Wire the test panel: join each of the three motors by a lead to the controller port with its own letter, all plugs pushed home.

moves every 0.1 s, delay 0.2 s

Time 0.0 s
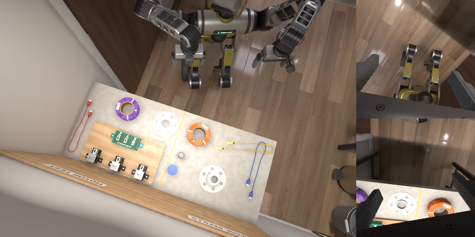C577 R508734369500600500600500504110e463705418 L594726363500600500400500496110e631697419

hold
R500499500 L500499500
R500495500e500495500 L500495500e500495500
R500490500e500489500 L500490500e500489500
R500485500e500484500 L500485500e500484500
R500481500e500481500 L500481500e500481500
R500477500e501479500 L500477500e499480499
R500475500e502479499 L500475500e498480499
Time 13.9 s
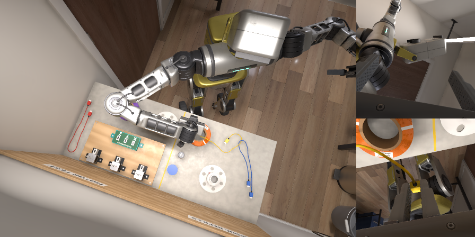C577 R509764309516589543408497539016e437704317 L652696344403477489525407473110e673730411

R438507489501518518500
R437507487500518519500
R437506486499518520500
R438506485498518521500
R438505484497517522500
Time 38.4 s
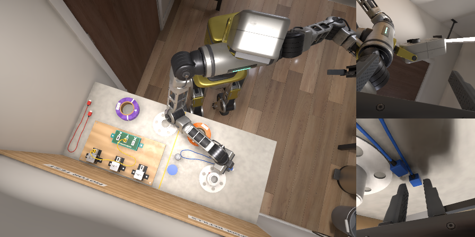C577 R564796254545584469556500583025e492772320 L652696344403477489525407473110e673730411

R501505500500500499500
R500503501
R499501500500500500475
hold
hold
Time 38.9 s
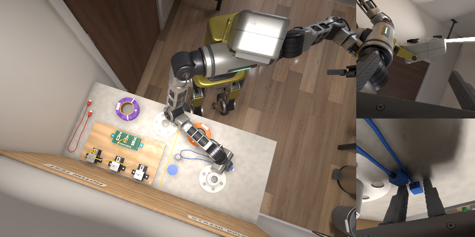C577 R564798253547583469556500583025e491773322 L651696344403477489525407473110e673730411

hold
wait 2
R500494500
R500487500
R496477498500500501500
R492467496500499502500
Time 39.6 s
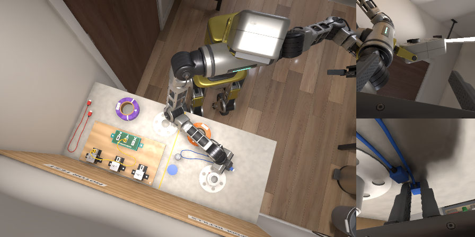C577 R564795253547583469556500583016e492773321 L652696344403477489525407473110e673730411

R484458491500498504500
R477453487501498505500
R472452484501497507500
R468451483501497508500
R466451484501497508500
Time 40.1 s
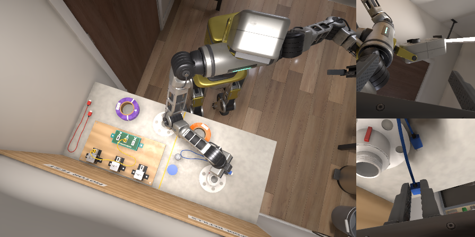C577 R554772248541586470553504585016e490764308 L652696344403477489525407473110e673730411

R466451486501496509500
R465452487502496510500e487460470
R464452488502497511500e476450473
R461453490501497512500e468443478
R459454493501497513500e464435485
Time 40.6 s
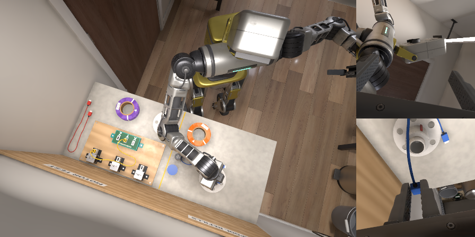C577 R535745239526593474546511588016e483743291 L652696344403477489525407473110e673730411

R457456497502496515500e463431494
R453459502503496517500e465429503
R450467508504498519500e468434512 Le500500500
R448476513505498521500e472440519
R446490519506499523500e474452524
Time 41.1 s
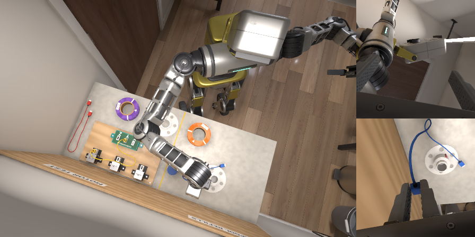C577 R510723238498598479535520591016e463706289 L652696344403477489525407473110e673730411

R443503525508500524500e476463527
R445517527509500524500e479474526
R448527526510502523500e483488521
R451534523510503520500e486500515
R453538521510503518500e488505512
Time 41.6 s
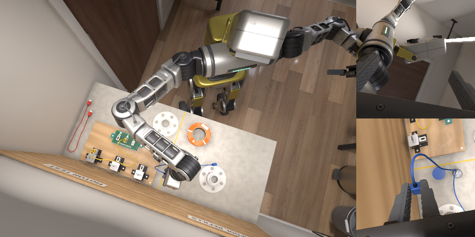C577 R480727251456589492526521594016e451689302 L652696344403477489525407473110e673730411

R455540517510503516500
R456540514511503515500
R456541510511504514500
R456541507510504512500
R457541504510504511500
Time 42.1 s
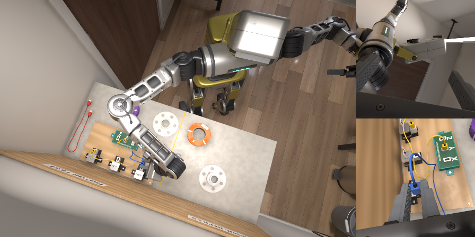C577 R454749259431571512527510596016e446695306 L652696344403477489525407473110e673730411

R460540501509504510500
R470538499507503507500e510512487
R480536499504501504500e510510488
R490527499502500502500e508511490
R497517499
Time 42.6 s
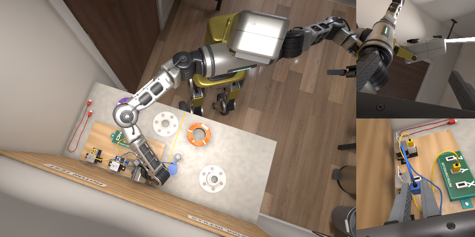C577 R435770259422556526532501595016e450703300 L652696344403477489525407473110e673730411

R501509500
R501503500
hold
hold
R498500502500501500500
R494501504
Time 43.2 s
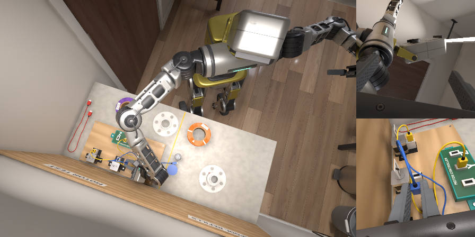C577 R434775259421556526532500595016e451705299 L652696344403477489525407473110e673730411

R487504507
R483508509e490507512 Le500500500
R484511507
R488512504499501500500
R494510502
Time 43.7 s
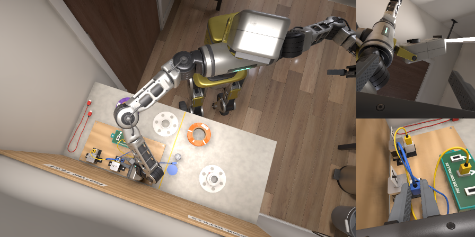C577 R427778262422556527533500594016e447707303 L651696344403477489525407473110e673730411

R498507501
R499504500
R498502500
R494500500
R489500501
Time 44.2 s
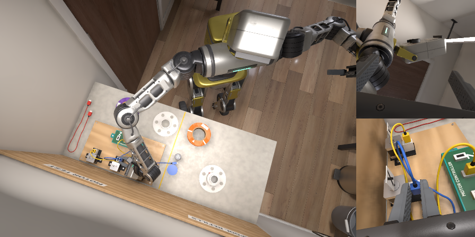C577 R425782263422556527534501594016e447709303 L652696344403477489525407473110e673730411

R486500502e494504508
R487500502e494505508
R494500501
R502500499
hold
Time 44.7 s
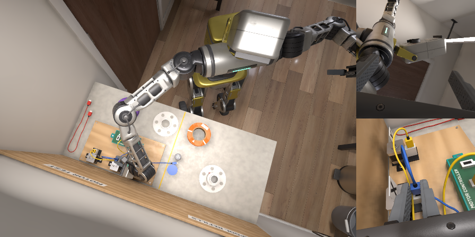C577 R420782263422556527534501594016e445710305 L651696344403477489525407473110e673730411

hold
R500502500
R500505500
R500507500
R500510501
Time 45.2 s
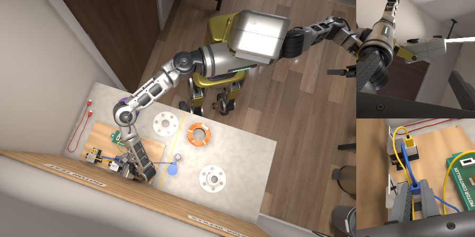C577 R420782263422556527534501594016e446711305 L652696344403477489525407473110e673730411

R499514500
R499517500
hold
hold
R498509500
